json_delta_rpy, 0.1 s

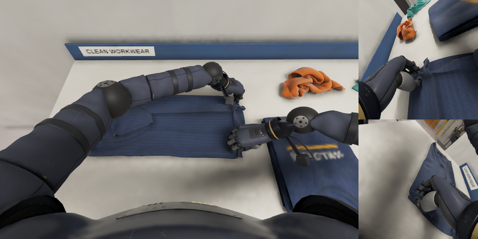R 317 -215 816, 0 5 -100, 0 100 5, 6, tips 15 42 120, 20 61 124, 4 64 124, -12 63 122, -28 65 109. L 528 -218 815, 2 -6 -100, -31 95 -7, 4, tips 16 -44 120, 21 -62 124, 4 -64 124, -12 -63 122, -28 -65 110. Base. Head 0 60. Camera 115 0 1387, 50 0 -87, 0 -100 0

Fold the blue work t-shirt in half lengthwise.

{"right": {"position": {"x": -0.2, "y": 1.1, "z": 0.0}, "grip": 0.00, "thumb": {"thumb_x": -0.2, "thumb_y": 1.5, "thumb_z": -0.7}, "middle": {"middle_x": -0.1, "middle_y": -1.7, "middle_z": 0.0}, "little": {"little_x": 0.0, "little_y": -1.0, "little_z": 0.0}}, "left": {"position": {"x": 0.3, "y": 1.0, "z": 0.2}, "grip": 0.00, "thumb": {"thumb_x": -0.6, "thumb_y": -2.2, "thumb_z": 0.3}, "index": {"index_x": -0.9, "index_y": 2.1, "index_z": -0.9}, "middle": {"middle_x": -0.1, "middle_y": 2.1, "middle_z": -0.4}, "ring": {"ring_x": 0.0, "ring_y": 2.2, "ring_z": 0.0}, "little": {"little_x": 0.0, "little_y": 1.8, "little_z": 0.0}}}
